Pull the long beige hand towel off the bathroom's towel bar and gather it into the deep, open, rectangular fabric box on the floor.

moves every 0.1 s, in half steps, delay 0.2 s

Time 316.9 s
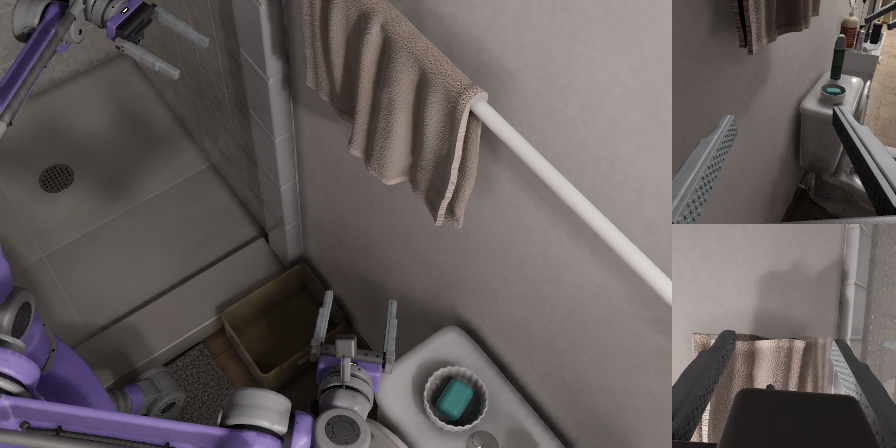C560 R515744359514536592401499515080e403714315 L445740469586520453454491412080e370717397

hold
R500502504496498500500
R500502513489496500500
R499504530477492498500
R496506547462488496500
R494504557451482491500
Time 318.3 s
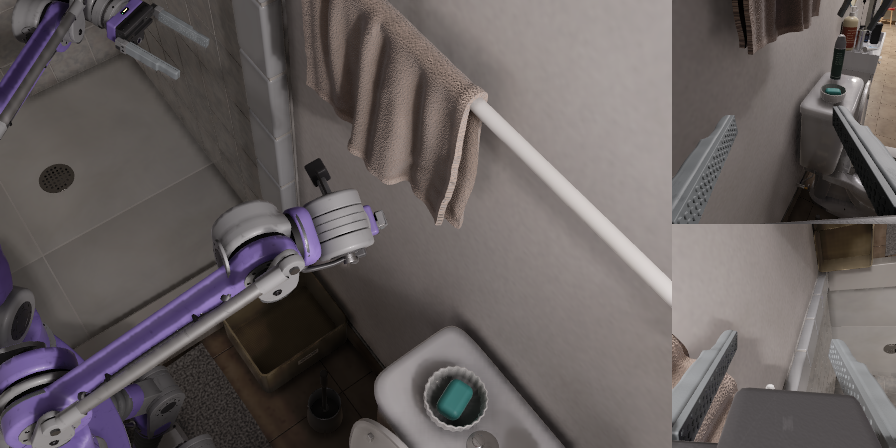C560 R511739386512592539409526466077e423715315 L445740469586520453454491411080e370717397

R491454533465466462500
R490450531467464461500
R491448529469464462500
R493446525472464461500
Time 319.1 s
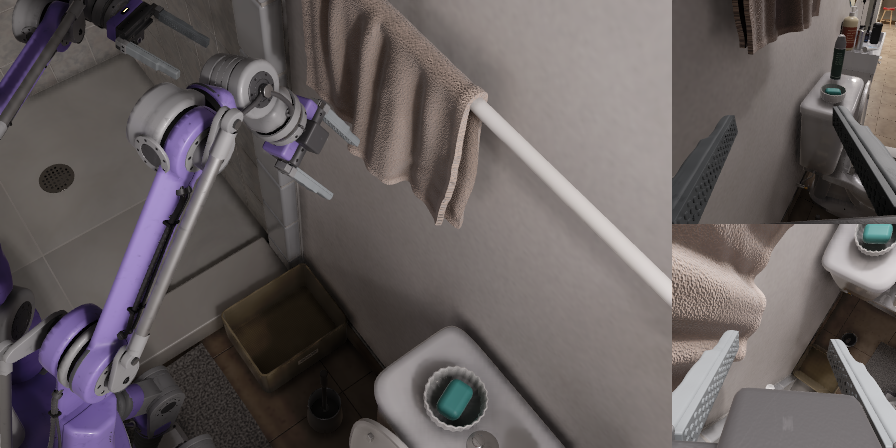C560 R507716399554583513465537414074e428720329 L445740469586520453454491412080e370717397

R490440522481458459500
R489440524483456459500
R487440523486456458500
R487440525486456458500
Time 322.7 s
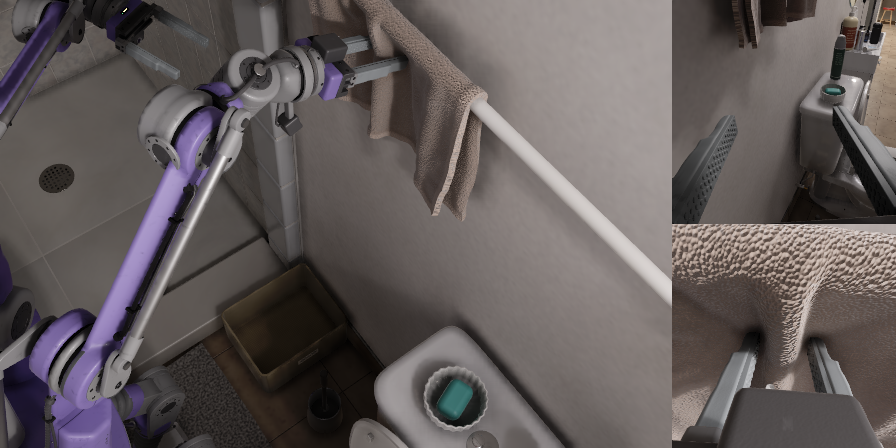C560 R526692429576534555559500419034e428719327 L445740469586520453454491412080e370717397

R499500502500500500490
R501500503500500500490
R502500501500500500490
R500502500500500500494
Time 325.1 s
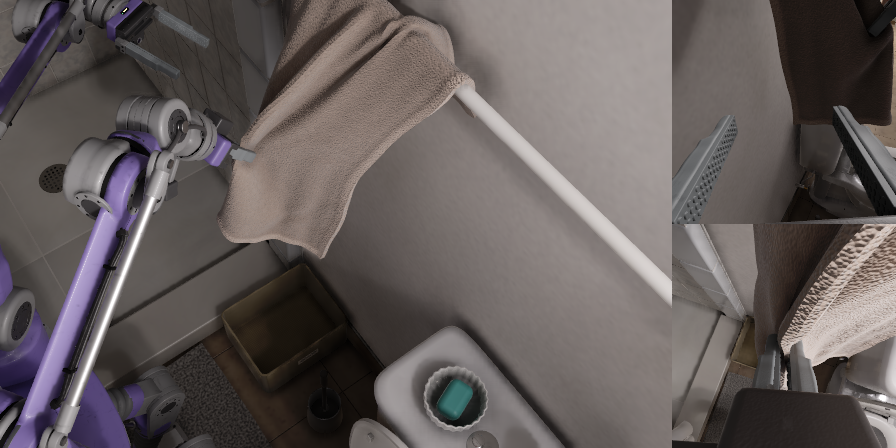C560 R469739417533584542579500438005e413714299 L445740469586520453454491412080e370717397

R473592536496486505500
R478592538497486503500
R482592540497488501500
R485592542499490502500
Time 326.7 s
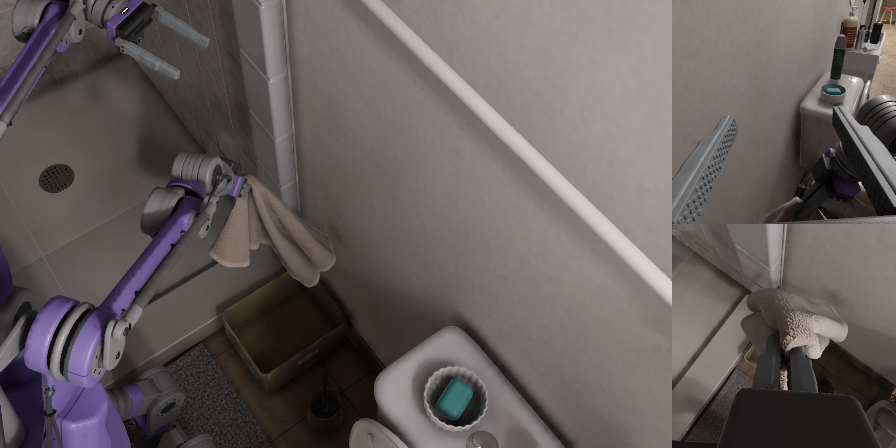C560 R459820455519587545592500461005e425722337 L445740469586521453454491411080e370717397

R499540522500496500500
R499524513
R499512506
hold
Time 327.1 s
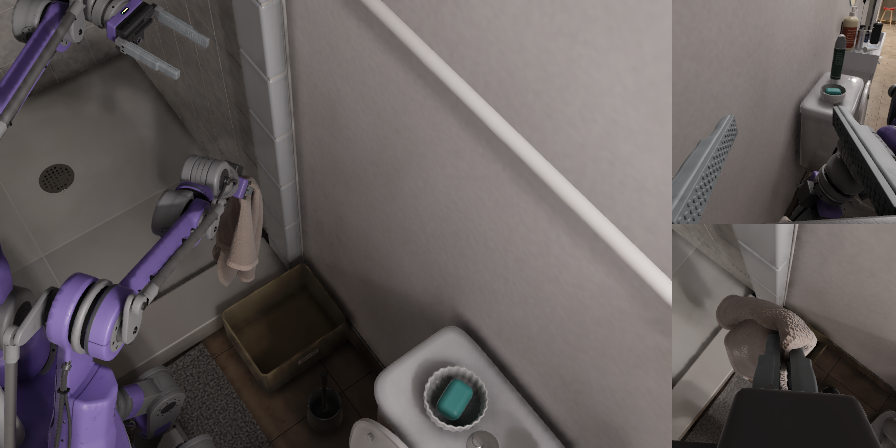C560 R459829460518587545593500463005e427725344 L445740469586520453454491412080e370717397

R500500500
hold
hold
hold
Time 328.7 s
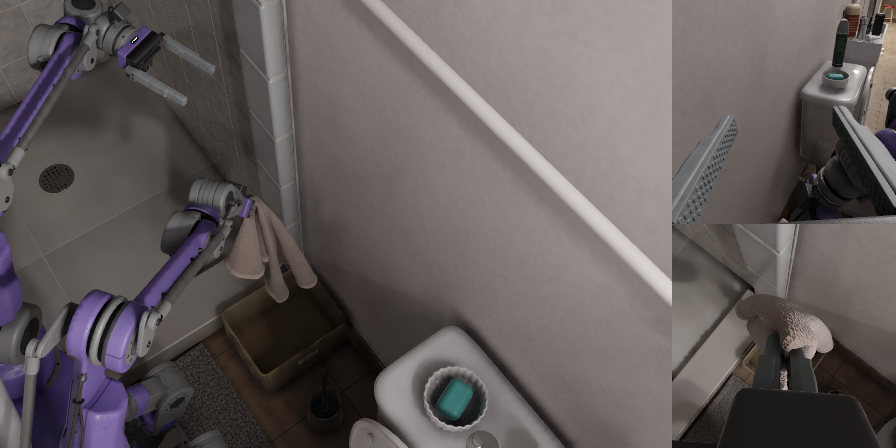C560 R459850460517587545593501463005e427745346 L445760469586520453454491412080e370735397

R500542500e503544499 L500544500e504544500
R500544500e504544500 L500544500e504544500
R500544500e504544500 L502544501e504544500
R502544501e504544500 L502544501e506544501
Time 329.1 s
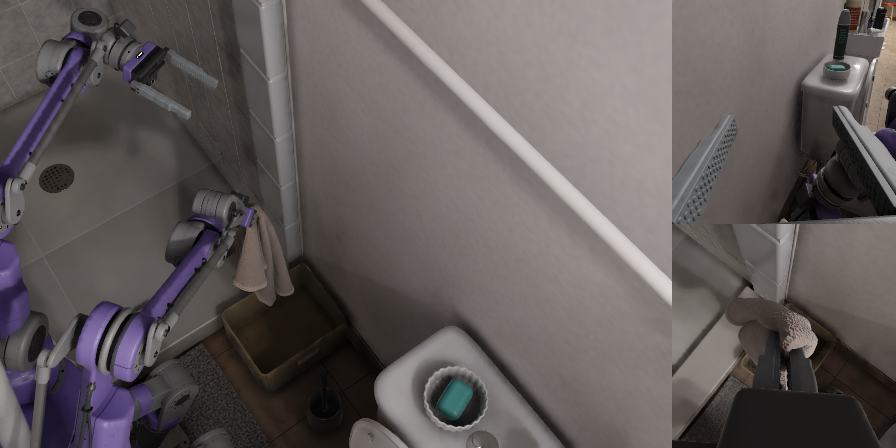C560 R459859460518587545593501463005e428754345 L445770469586520453454491412080e371744397

R502540501e505544498 L500540500e507544499
R500538500e505542498 L500540500e507546499
R500542500e505544498 L500544500e507546499
R500542500e507544499 L500542500e507546499
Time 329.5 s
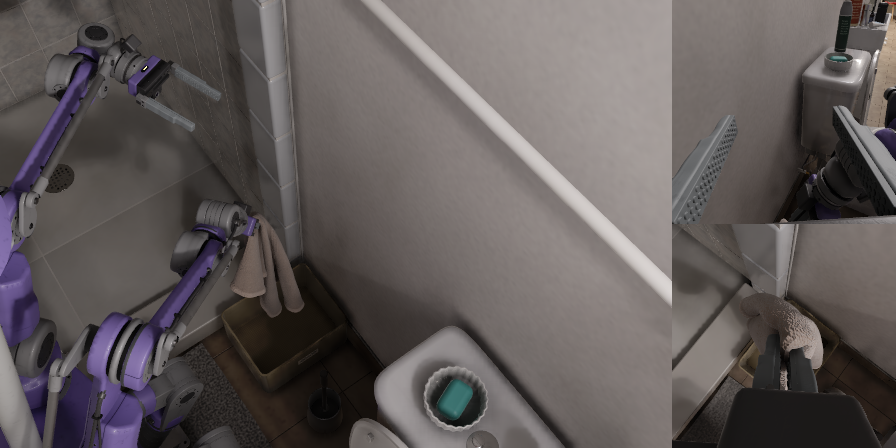C560 R459869460517587545593501463005e429764345 L445779470586520453454491411080e372754397

R500540500e505542498 L500540500e507546499
R500538500e505542498 L500540500e507544499
R500538500e507540499 L500540500e507542499
R500538500e506538501 L498538499e508540497
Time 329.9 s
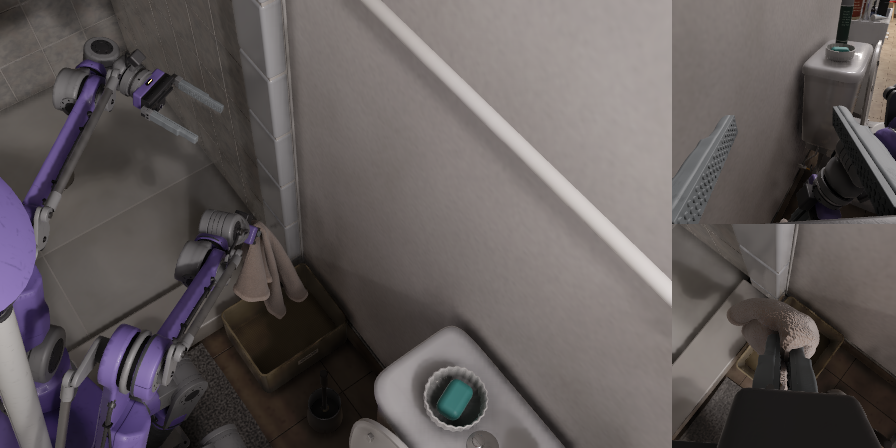C560 R459878460518587545593500463005e430774344 L445788470586520453454491411080e374765397

R500536500e504536500 L499536497e506536496
R498532499e504532500 L499532497e505534498
R498524499e503526499 L498524499e503528499
R498516499 L498516499
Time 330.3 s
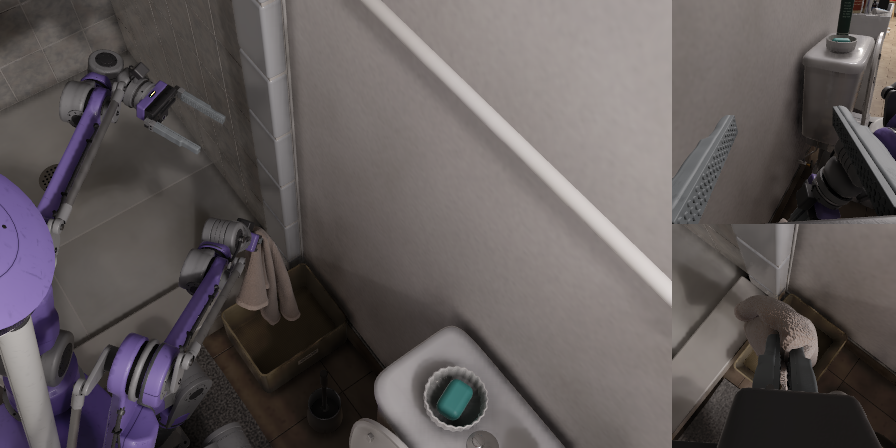C560 R459885460518587545593501463005e431780344 L445796469586520453454491411080e375771396

hold
L500504500
hold
hold
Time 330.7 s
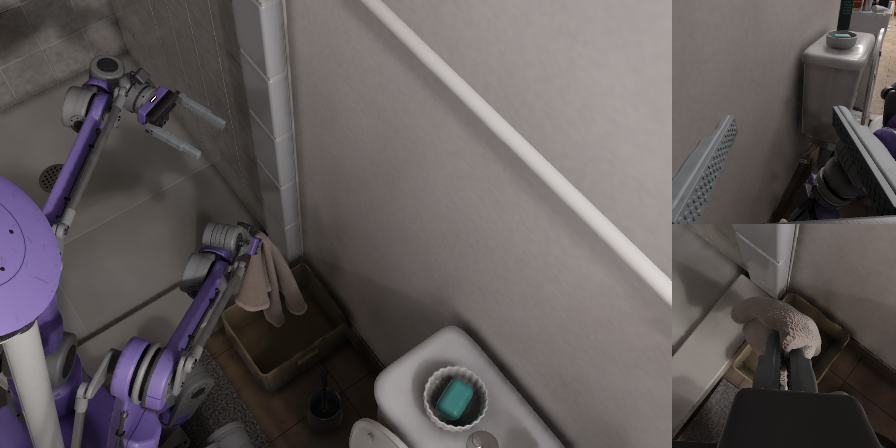C560 R459888460518587545593501463005e431783344 L444798469586520453454491412080e375775396

hold
hold
hold
R502512501
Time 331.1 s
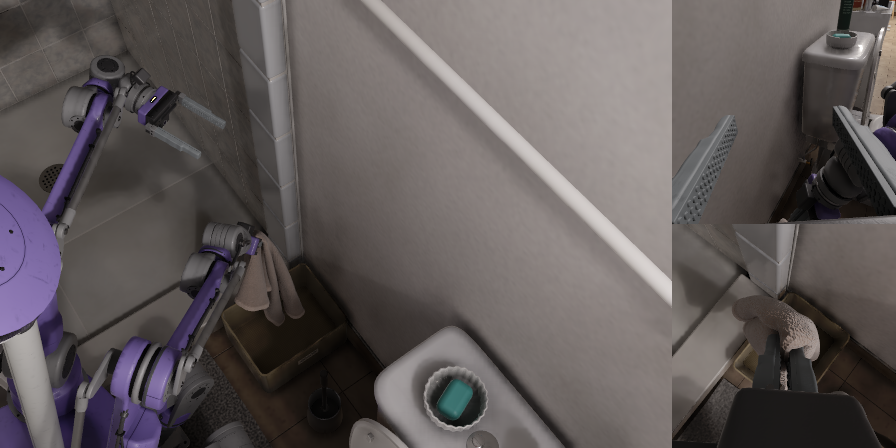C560 R459888460518587545593501463005e431783344 L445799469586520453454491412080e375775396

R504530502498498499500
R506554505497496501500
R510576507497496501500
R515592507496496500500
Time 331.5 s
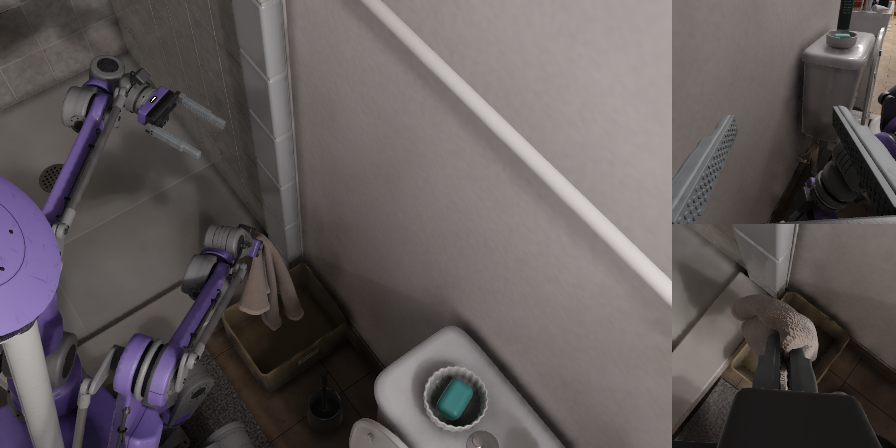C560 R460895461517588545593500464005e433786348 L444798469586520453454491412080e375775396

R515598505
R515598505495498502500
R516598503495498502500
R516596503495498502500
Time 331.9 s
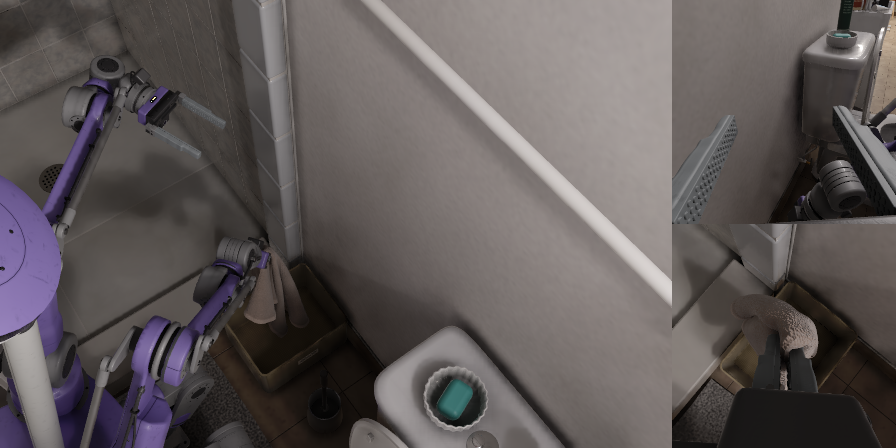C560 R463916462516589543594500466005e437796360 L445799469586520453454491411080e375775396

R514594502495498502500
R515592500493500501500
R516592499493500501500
R512592499495498502500
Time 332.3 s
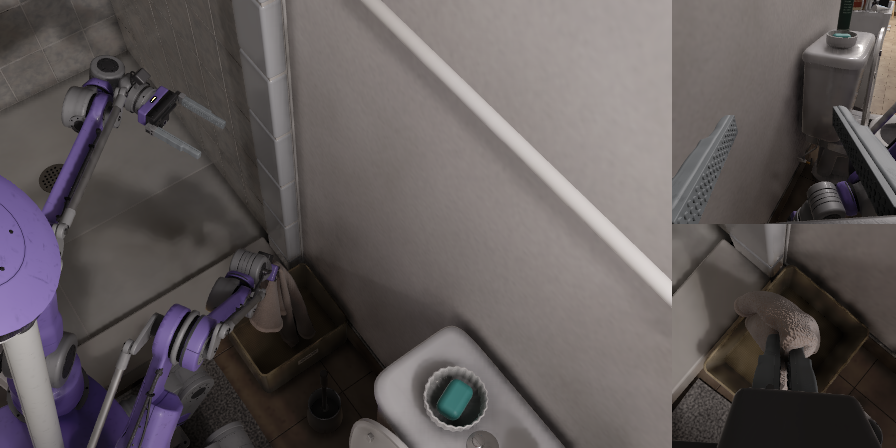C560 R467937463514591539594499466005e441810370 L445799469586520453454491411080e375775396

R508592497495498502500
R504590495495500502500
R500588496
R495586496497500501500
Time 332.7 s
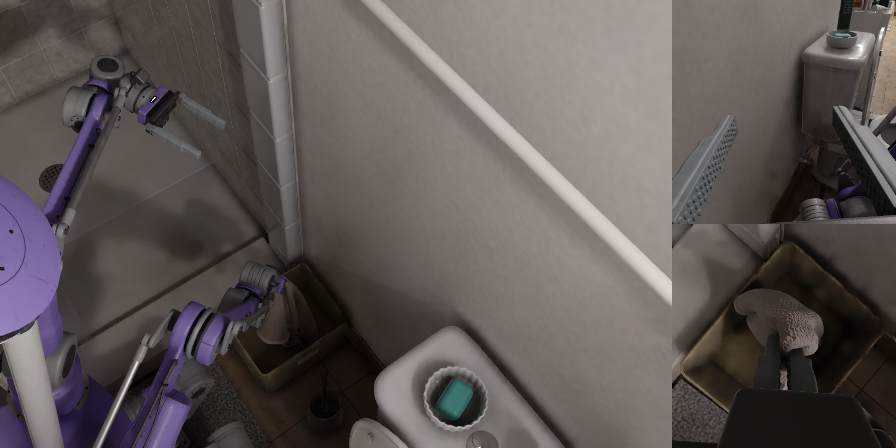C560 R469957462513593535594499467005e444826378 L445799469586520453454491411080e375775396

R492584494
R488584492
R488584492497500501500
R486582492
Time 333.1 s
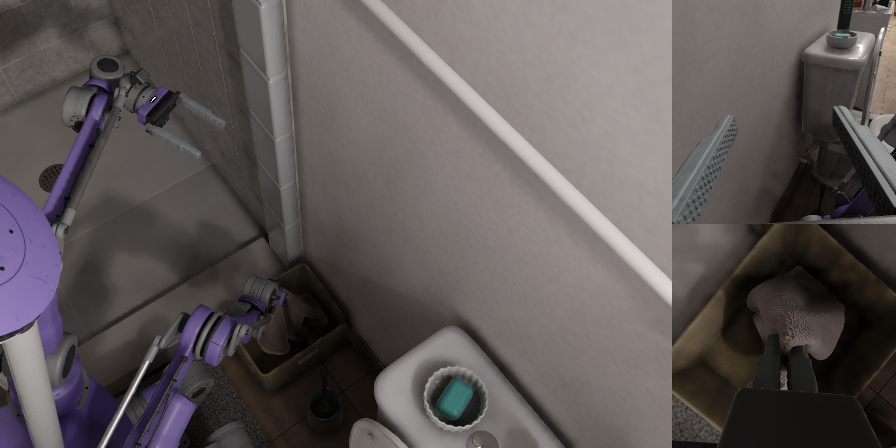C560 R467976461513593534594499466005e444842382 L445799469586520453454491412080e375775396

R486580492497498501500
R488572492
R492558494
R494540495499500502500
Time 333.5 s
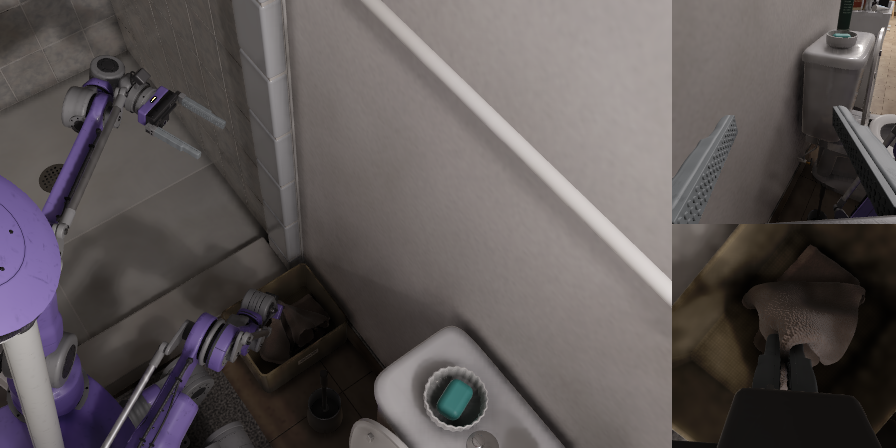C560 R464994459512594533594499467005e443858384 L445799469586520453454491412080e375775396

R497524497
R498510499
hold
hold
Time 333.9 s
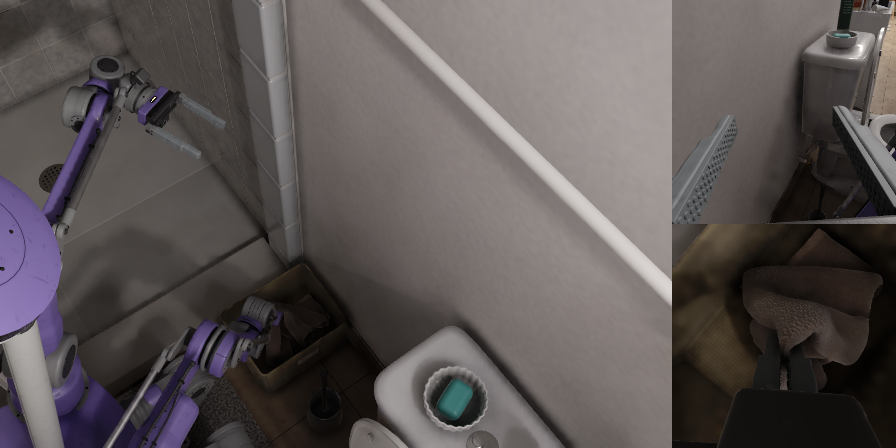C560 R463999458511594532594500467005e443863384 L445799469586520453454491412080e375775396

hold
R500500500500500500540
R500498500500500500540
R500498500500500500540
R500500500500500500539
hold
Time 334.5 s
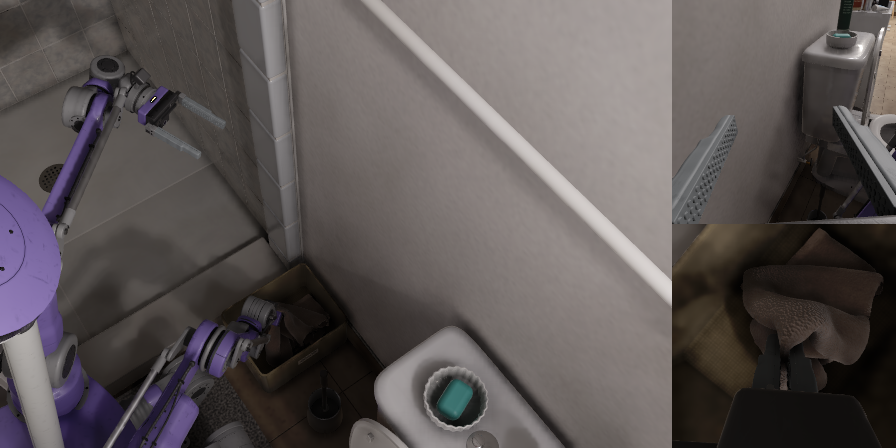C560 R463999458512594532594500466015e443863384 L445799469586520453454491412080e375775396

hold
hold
hold
R500498500500498500516
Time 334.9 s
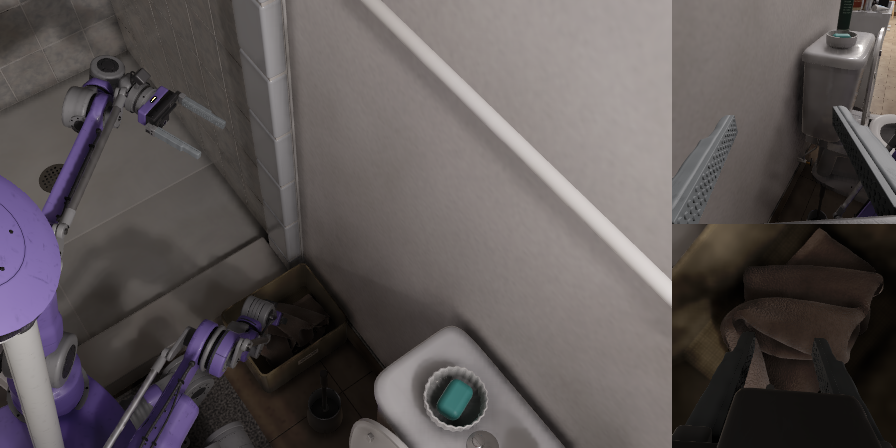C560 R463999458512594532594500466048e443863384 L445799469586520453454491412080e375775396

R500496500
R500490500500500500504
R500482500
R500462500500500500504
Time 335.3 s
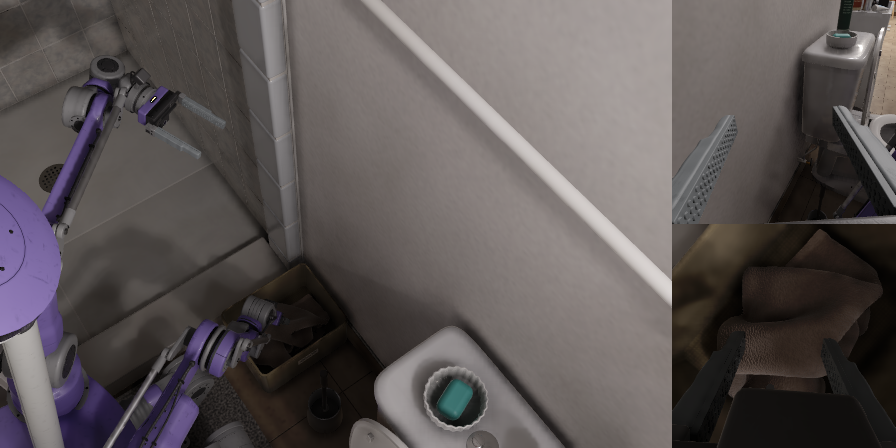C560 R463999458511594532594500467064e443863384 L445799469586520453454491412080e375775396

R500438500
R500420500500500500505
R499410497
R496406494500502500505
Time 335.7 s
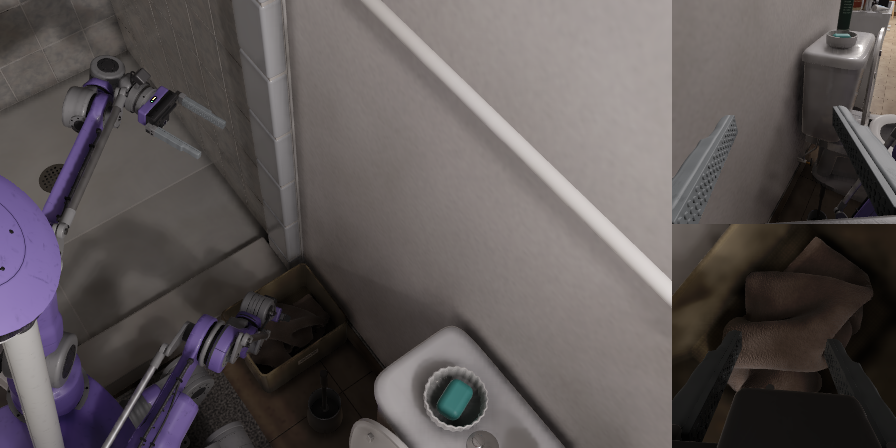C560 R463991458511594532594500467070e443854384 L445799469586520453454491412080e375775396

R495406491
R495406487503500499500
R495406482505500498500
R492408479508500497500
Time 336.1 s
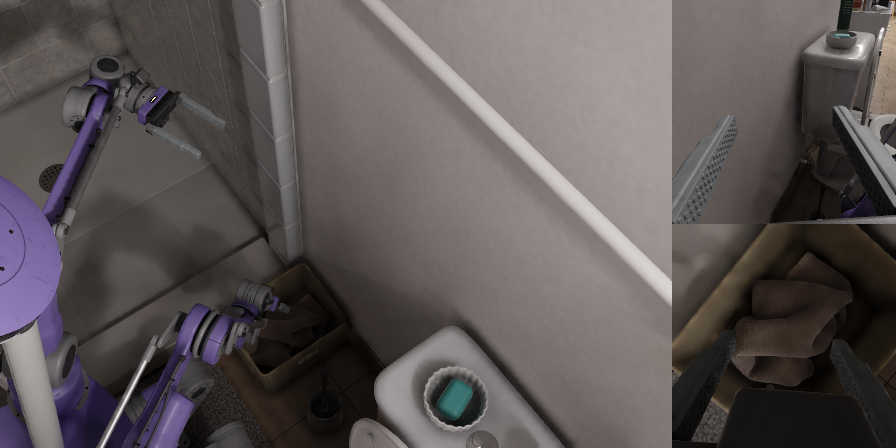C560 R463970457512594532594500466080e443835381 L445799469586520453454491412080e375775396

R489410475508500497500
R490412474508500497500
R490418474506500496500
R492436479506500496500
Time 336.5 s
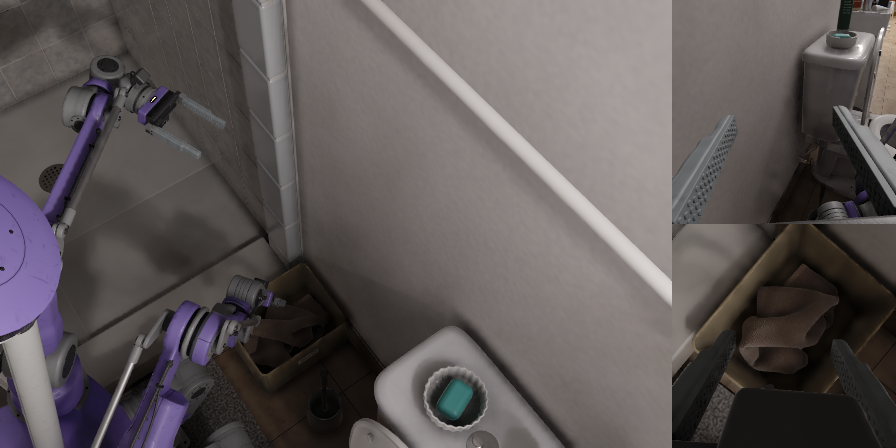C560 R461947452513592537594500466080e441811371 L445799469586520453454491412080e375775396

R493458486
R497478492
R499492497
R500498500502500501500
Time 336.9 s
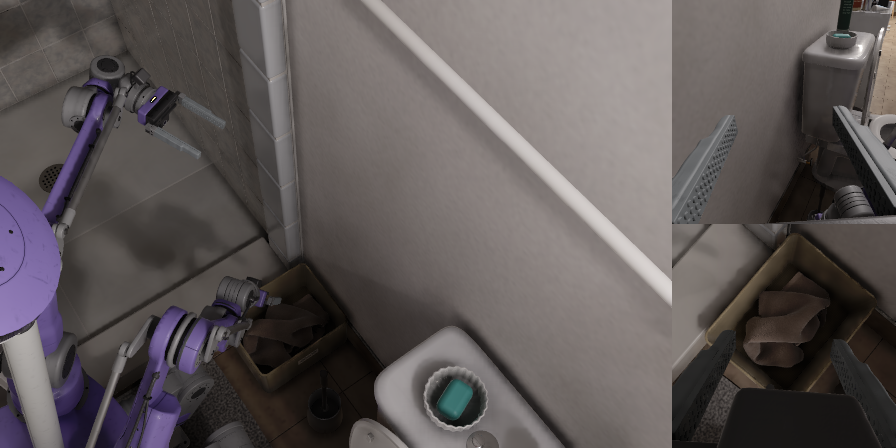C560 R459936448515590540594499466080e439803365 L445799469586520453454491412080e375775396

hold
hold
hold
hold
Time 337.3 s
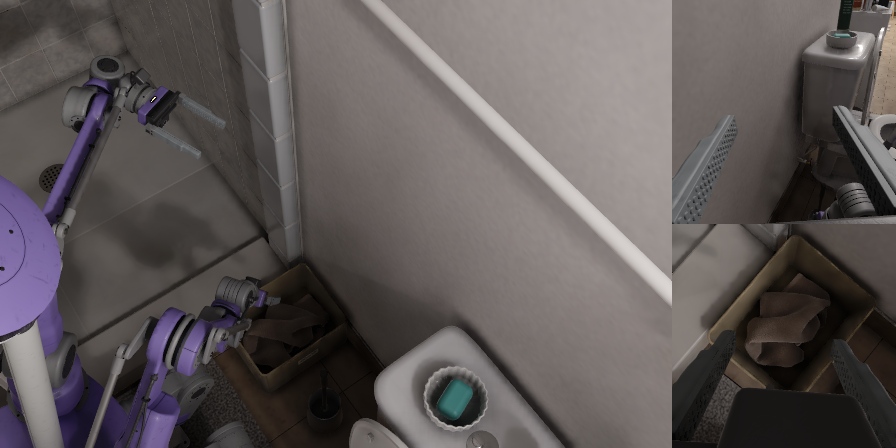C560 R459934447515590541594500466080e439802364 L445799469586520453454491412080e375775396

hold
hold
hold
hold
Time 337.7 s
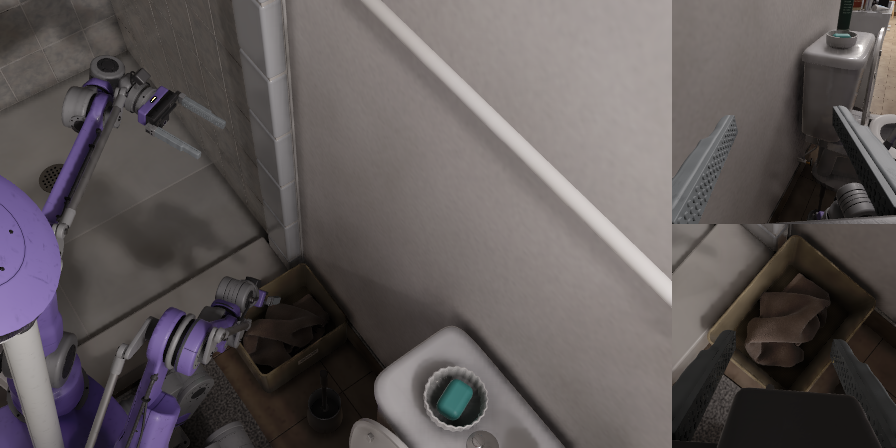C560 R459934447515590541594500466080e439802364 L445799469586520453454491412080e375775396

hold
hold
hold
hold
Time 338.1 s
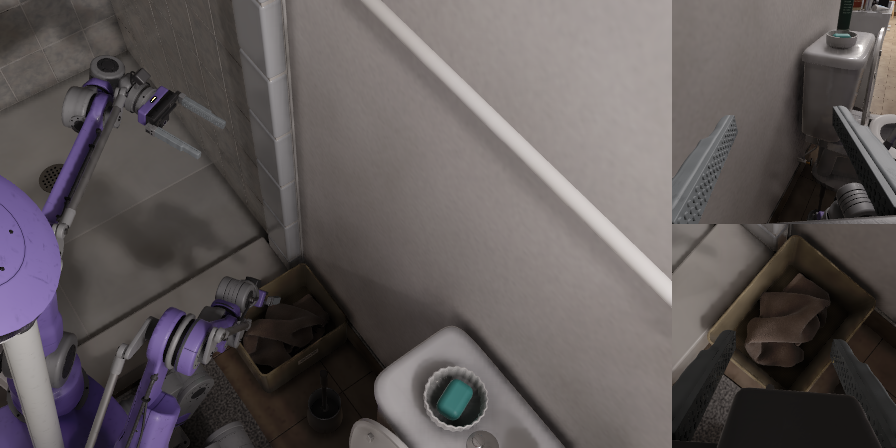C560 R459934447515590541594500466080e439802364 L445799469586520453454491412080e375775396

done
